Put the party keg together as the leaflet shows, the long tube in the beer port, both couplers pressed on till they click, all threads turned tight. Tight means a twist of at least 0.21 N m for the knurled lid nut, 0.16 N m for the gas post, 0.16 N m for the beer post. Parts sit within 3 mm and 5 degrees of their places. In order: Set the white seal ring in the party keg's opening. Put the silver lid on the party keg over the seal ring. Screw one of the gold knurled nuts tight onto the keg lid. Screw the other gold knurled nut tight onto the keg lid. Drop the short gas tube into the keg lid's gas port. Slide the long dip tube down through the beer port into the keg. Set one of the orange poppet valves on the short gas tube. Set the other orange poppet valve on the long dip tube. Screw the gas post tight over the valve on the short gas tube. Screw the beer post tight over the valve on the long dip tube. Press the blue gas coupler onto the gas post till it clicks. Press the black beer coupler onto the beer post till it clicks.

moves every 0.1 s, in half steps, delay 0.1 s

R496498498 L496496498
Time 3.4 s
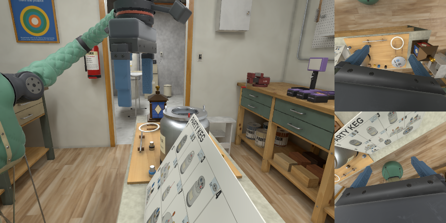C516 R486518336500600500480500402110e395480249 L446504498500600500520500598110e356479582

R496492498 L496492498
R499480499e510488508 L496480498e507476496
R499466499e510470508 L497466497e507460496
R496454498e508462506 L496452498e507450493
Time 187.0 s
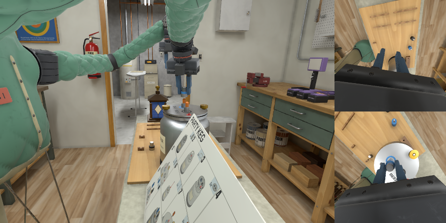C516 R517533427510597523593499462025e496466289 L504513502500600500596500472030e406507565

R497510500
R497514497
R497522497
R497528497
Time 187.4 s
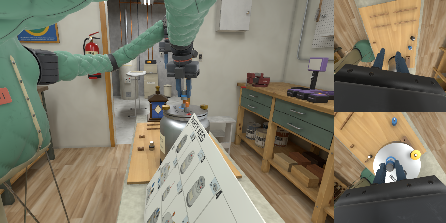C516 R517536427510597523593499462025e497467290 L504513502500600499596500472030e406507565

R497524497
R497514497
R497506500
R499502499e504506510
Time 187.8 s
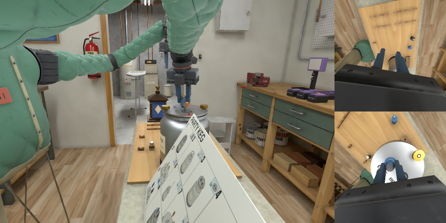C516 R517541427510597523593500462025e498470290 L504513502500600500596500472030e406507565

hold
hold
R499502499500526500500
R499502499500554500500
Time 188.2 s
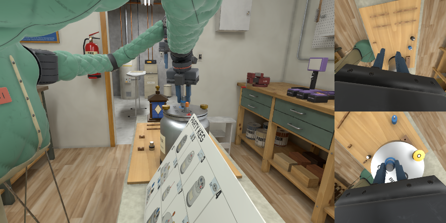C516 R517541427510597523593500462025e498470290 L504513502500600499596500472030e406506565

R499502499500574500500e494466535
R499502499500588500500
R500502497500596500500
R499502496500600500500e491464562
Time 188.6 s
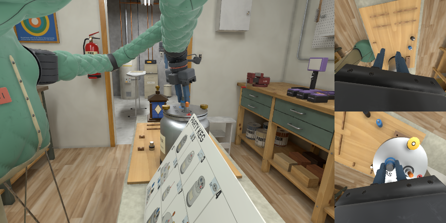C516 R517541427520597515561499421025e496461296 L504513502500600500596500472030e406506565

R499502496500606500500
R499502496500608500500e489470572
R499502496500614500500
R497502497500614500500e491484570
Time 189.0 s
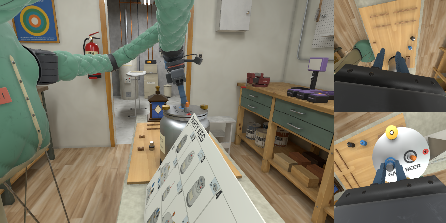C516 R517541427524597496486499401025e492451308 L504513502500600500596500472030e406507565

R497502497499614499500
R496502496500614497500
R496502496500614497500e497500551
R496502496501612499500
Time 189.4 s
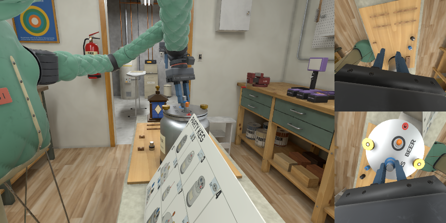C516 R517541427513597478416499446025e490446319 L504513502500600500596500472030e406507565

R496502498501612499500e500504533
R496502498500616500500
R496502498499612499500e498502518
R496502498499614499500
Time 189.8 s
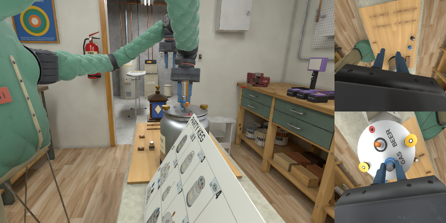C516 R516541427492597476404499528025e489444324 L504513502500600500596500472030e406506565

R496502498499614499500e496494501
R496502498499616499500
R497502500499616499500e489478497
R497502500499612499500
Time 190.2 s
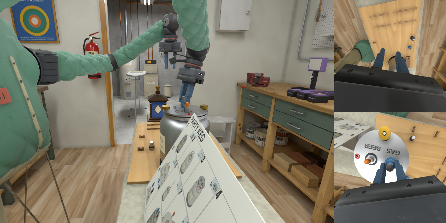C516 R516541427477597491460499592025e487440321 L504513502500600500596500472030e406507565

R497502500499612499500e476462500
R497502500499616501500
R497502500499614501500e459446521
R497502500499614501500
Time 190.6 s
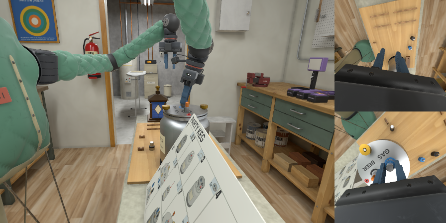C516 R516542427477597512543499590025e480430318 L504513502500600500596500472030e406506565

R499502499497602500500
R499502499497584500500
R499502499499556501500
R499502499500528500500
